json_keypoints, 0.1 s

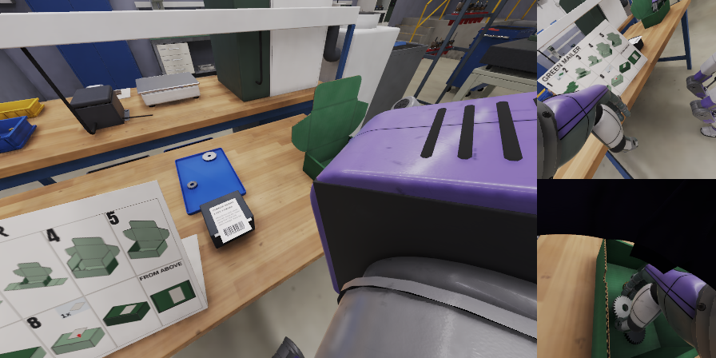R 233 -663 47, -1 0 -100, 76 65 0, 42, tips 14 15 125, 24 72 125, 7 73 125, -10 43 56. L 249 371 134, 0 0 -100, -57 82 0, 42, tips 15 -18 124, 21 -75 125, 4 -75 126, -13 -76 122. Base. Head -50 45. Camera 148 -63 485, 45 -54 -71, -77 -64 0
{"right": {"points": [233.3, -662.7, 167.1, 208.9, -682.8, 47.2, 256.5, -642.5, 46.9], "thumb": [14.0, 15.1, 124.5], "index": [23.8, 72.0, 125.0], "middle": [6.9, 73.1, 124.9], "ring": [-9.9, 43.1, 55.6]}, "left": {"points": [249.5, 371.4, 254.2, 231.8, 396.8, 134.2, 266.9, 345.8, 134.2], "thumb": [14.8, -18.3, 124.3], "index": [21.3, -75.4, 125.4], "middle": [3.9, -75.1, 125.6], "ring": [-12.8, -75.8, 121.8]}, "base": [0.0, 0.0, 0.000], "head": [-0.873, 0.786]}

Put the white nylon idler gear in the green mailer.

{"right": {"points": [233.0, -662.1, 145.8, 214.3, -677.7, 25.9, 250.6, -647.2, 25.7], "thumb": [14.5, 26.4, 123.3], "index": [22.9, 69.6, 124.9], "middle": [6.7, 65.4, 122.6], "ring": [-9.9, 43.2, 55.7]}, "left": {"points": [249.4, 371.5, 254.4, 231.7, 396.9, 134.4, 266.8, 345.9, 134.4], "thumb": [14.9, -18.7, 124.2], "index": [21.3, -74.8, 125.4], "middle": [3.9, -74.4, 125.5], "ring": [-12.7, -75.0, 121.8]}, "base": [0.0, -0.1, 0.000], "head": [-0.871, 0.786]}
